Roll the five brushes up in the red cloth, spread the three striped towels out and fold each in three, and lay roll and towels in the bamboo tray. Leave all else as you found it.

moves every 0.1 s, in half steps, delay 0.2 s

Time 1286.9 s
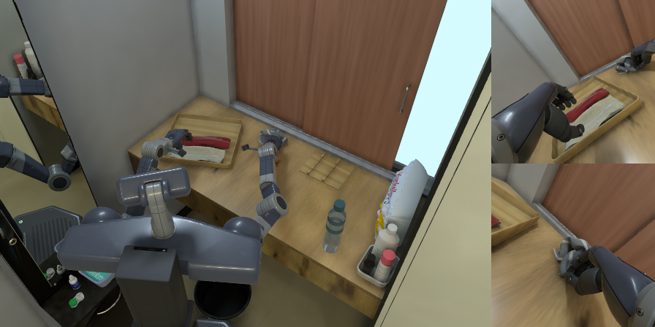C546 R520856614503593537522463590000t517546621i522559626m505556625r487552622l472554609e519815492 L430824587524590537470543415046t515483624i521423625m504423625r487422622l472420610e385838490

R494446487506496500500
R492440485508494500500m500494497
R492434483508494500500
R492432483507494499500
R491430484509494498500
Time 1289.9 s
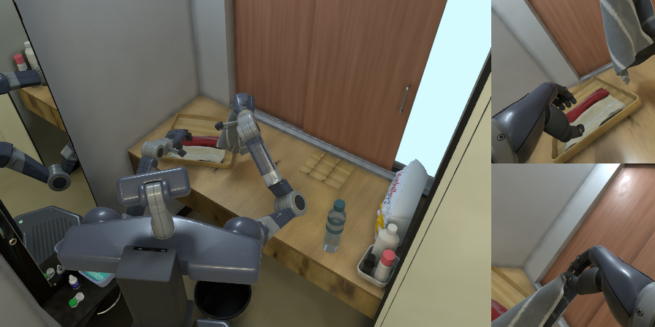C546 R484769586490569572492428568000t517546621i522559626m504555625r487551622l472553609e532805489 L430824586524590537470543415046t515483624i521423625m504423625r487422622l472420610e385838490

R481484488
hold
R499498499
hold
hold
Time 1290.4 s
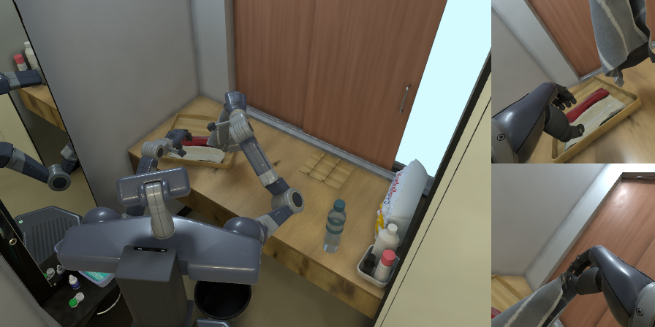C546 R479765583488567574491425566000t517546621i522559626m504555625r487551622l472553609e531804490 L430824586524590537470543415046t515483624i521423625m504423625r487422622l472420610e385838490

hold
hold
R501500499
hold
hold
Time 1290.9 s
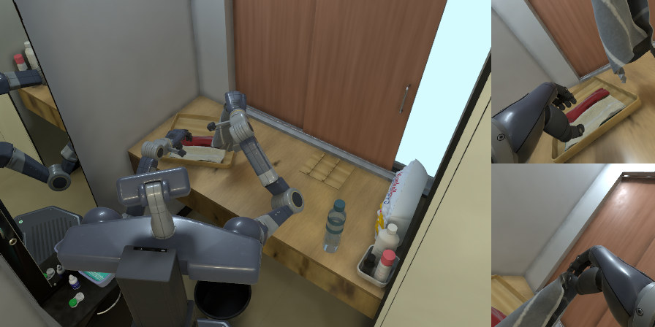C546 R479765583488567574491425566000t517546621i522559626m504555625r487551622l472553609e531804490 L430824587524590537470543415046t515483624i521423625m504423625r487422622l472420610e385838490

hold
hold
R497494497 L499494499
R497480497e503478500 L500480497e501480501
R500464497e504460499 L500464497e501462501
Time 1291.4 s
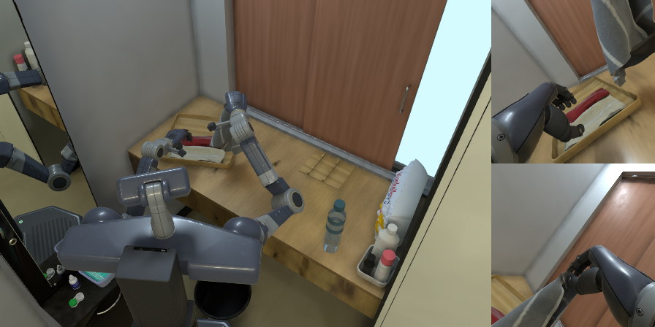C546 R479765584488567574491425566000t517546621i522559626m504555625r487551622l472553609e531804490 L430824587524590537470543415046t515483624i521423625m504423625r487422622l472420610e385838490

R502452496e500454500 L500452497e503454503
R499450496e497454503 L499450496e503454506
R497452497e497454503 L499452499e500454506
R499462499e497462500 L499462499e500458500
R499478499e499476499 L499478499e500470497
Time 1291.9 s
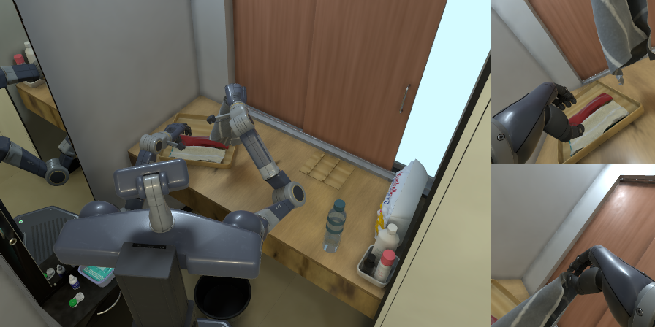C546 R479754583488567574491425566000t517546621i522559626m504555625r487551622l472553609e531792490 L430813586524590537470544415046t515483624i521423625m504423625r487422622l472420610e385827491

L500494497
R500498497
hold
hold
hold
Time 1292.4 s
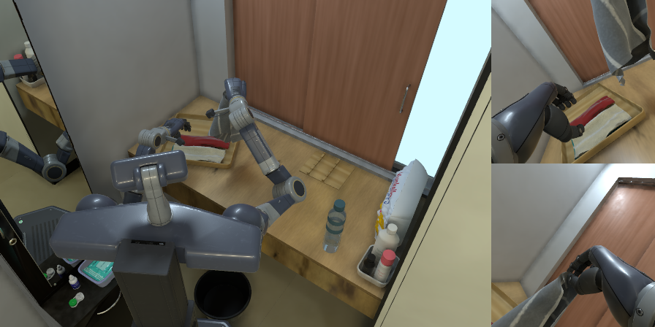C546 R479750583488567574491425566000t517546621i522559626m504555625r487551622l472553609e531789490 L430810586524590537470543415046t515483624i521423625m504423625r487422622l472420610e385824490

hold
hold
hold
hold
hold
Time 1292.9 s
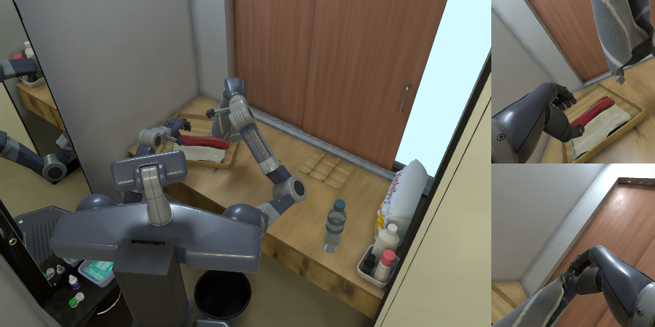C546 R479750583488567574491425566000t517546621i522559626m504555625r487551622l472553609e531789490 L430809586524590537470543415046t515483624i521423625m504423625r487422622l472420610e385824490

hold
hold
hold
hold
B499499491
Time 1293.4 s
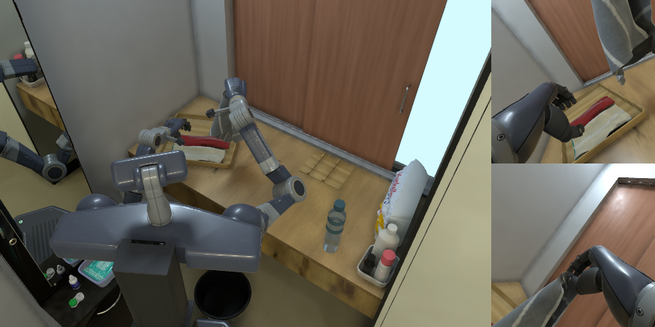C546 R479750584488567574491425566000t517546621i522559626m504555625r487551622l472553609e531789490 L430809587524590537470543415046t515483624i521423625m504423625r487422622l472420610e385824490

B498496475
B498493459
B497491447
B496490439
B495490439
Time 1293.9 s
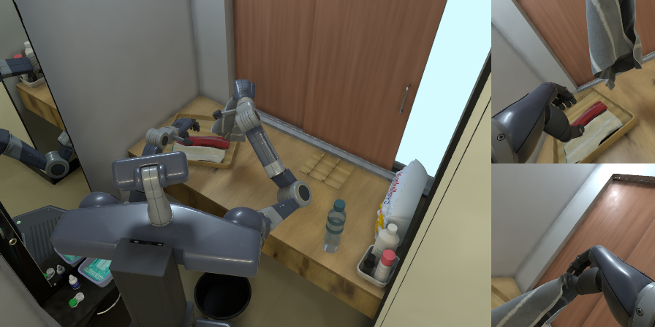C546 R491750580493567574495426567000t517546621i522559626m504555625r487551622l472553609e538789483 L442809586527589535464544417046t515483624i521423625m504423625r487422622l472420610e392824493

B496492445
B497494457
B498496473
B500498488
B502497486
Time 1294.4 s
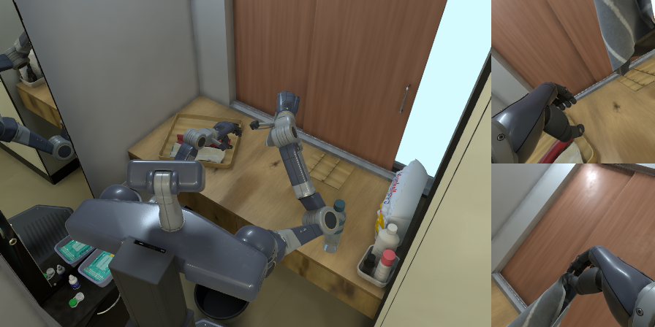C546 R531750561509566574509425566000t517546621i522559626m504555625r487551622l472553609e554789457 L484809578533590529447543427046t515483624i521423625m504423625r487422622l472420610e414824498

B503494471
B504491454
B505489445
B505489443
B505490448
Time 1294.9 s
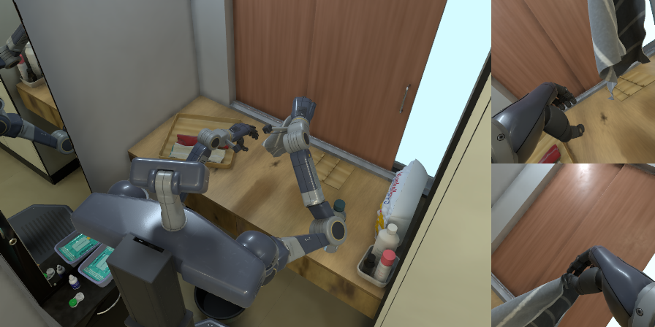C546 R547750553517567573516426565000t517546621i522559626m504555625r487551622l472553609e561789446 L502809574537589525440544432046t515483624i521423625m504423625r487422622l472420610e425823500

B504492460
B502496478
hold
hold
hold
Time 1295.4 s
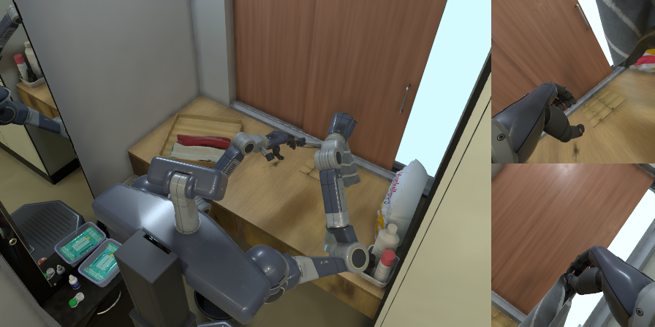C546 R576750532528567569527425561000t517546621i522559626m504555625r487551622l472553609e571789425 L536809560540590519430543444046t515483624i521423625m504423625r487422622l472420610e446824502

hold
hold
hold
hold
hold
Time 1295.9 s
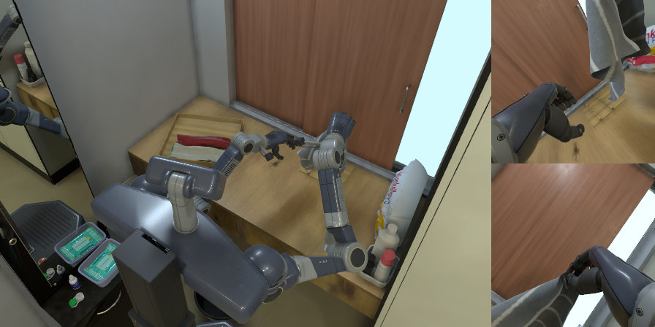C546 R575750533528567569527425561000t517546621i522559626m504555625r487551622l472553609e571789426 L535809561540590519430543443046t515483624i521423625m504423625r487422622l472420610e446824502

hold
hold
hold
hold
hold
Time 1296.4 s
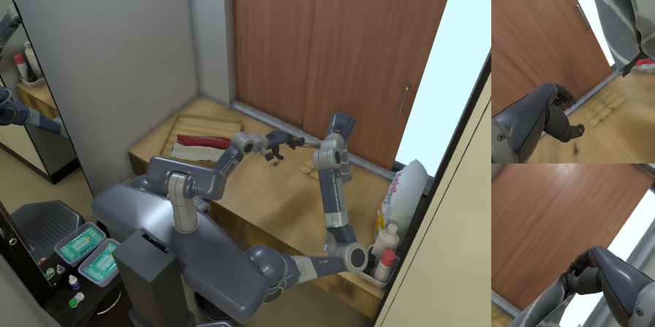C546 R575750533528567569526425561000t517546621i522559626m504555625r487551622l472553609e571789426 L534809561540590519430543443046t515483624i521423625m504423625r487422622l472420610e446824502

hold
hold
hold
hold
hold
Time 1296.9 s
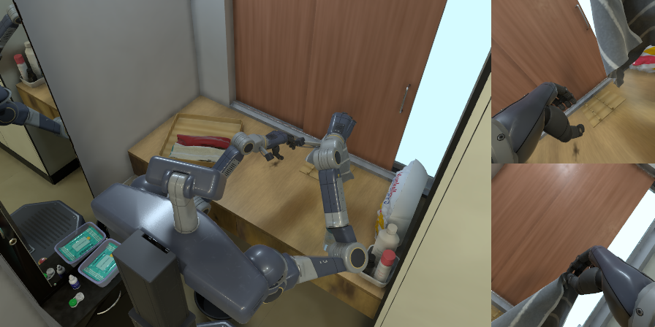C546 R575750533528567569526425561000t517546621i522559626m504555625r487551622l472553609e571789426 L534809561540590519430543443046t515483624i521423625m504423625r487422622l472420610e446824502

hold
hold
hold
hold
hold
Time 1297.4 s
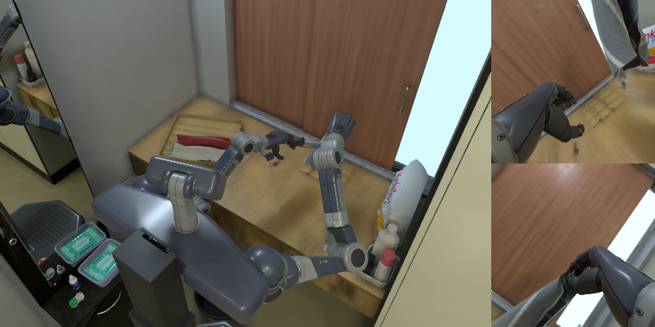C546 R575750533528567569526425561000t517546621i522559626m504555625r487551622l472553609e571789426 L534809561540590519430543443046t515483624i521423625m504423625r487422622l472420610e446824502

hold
hold
hold
hold
hold
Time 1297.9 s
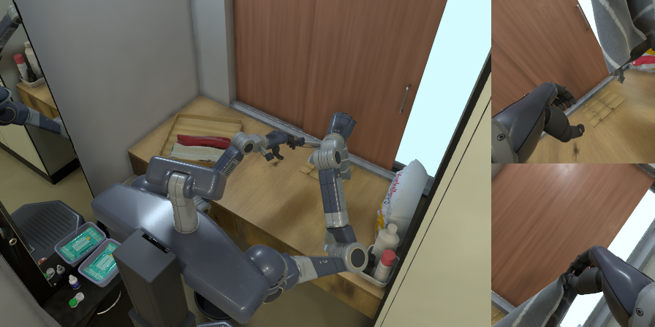C546 R575750533528567569526425561000t517546621i522559626m504555625r487551622l472553609e571789426 L534809561540590519430543443046t515483624i521423625m504423625r487422622l472420610e446824502

hold
hold
hold
hold
hold
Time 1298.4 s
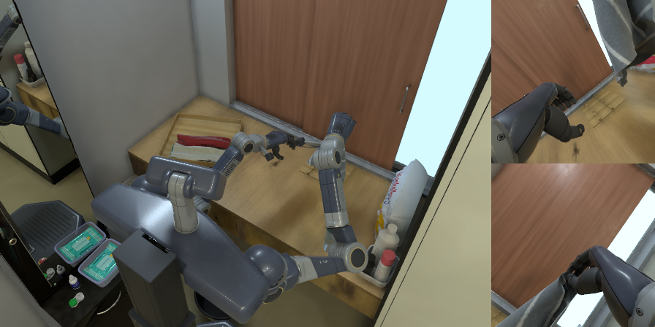C546 R575750533528567569526425561000t517546621i522559626m504555625r487551622l472553609e571789426 L534809561540590519430543443046t515483624i521423625m504423625r487422622l472420610e446824502

hold
hold
hold
hold
hold
